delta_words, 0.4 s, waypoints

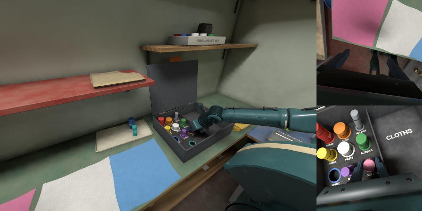R 193 449 509, -25 82 51, 89 0 45, 35. L -390 288 15, 0 100 0, 84 0 55, 110. Base. Head -33 30. Camera 498, 0 50 87, 100 0 0

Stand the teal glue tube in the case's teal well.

R right 2 up 8 near 3 E500501
